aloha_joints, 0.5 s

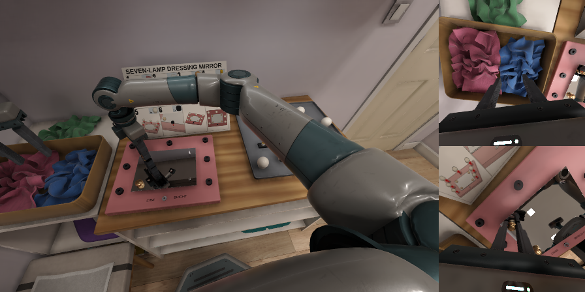R joints 84 0 -88 79 -97 91 -39, 600 118 58, 0 -1 -100, -89 -46 0, 24. L joints 83 57 -71 96 87 -104 44, 611 413 155, 0 0 -100, 12 -99 0, 60. Torso joints 646. Base. Head -19 49. Camera 130 -23 568, 62 -21 -76, -33 -95 0
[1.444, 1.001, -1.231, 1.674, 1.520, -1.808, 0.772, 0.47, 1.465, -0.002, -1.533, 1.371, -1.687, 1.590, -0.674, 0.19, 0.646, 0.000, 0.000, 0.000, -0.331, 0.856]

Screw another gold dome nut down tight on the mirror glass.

[1.443, 1.002, -1.231, 1.673, 1.520, -1.807, 0.772, 0.47, 1.426, -0.006, -1.476, 1.366, -1.732, 1.634, 0.531, 0.00, 0.647, 0.000, 0.000, 0.000, -0.331, 0.856]
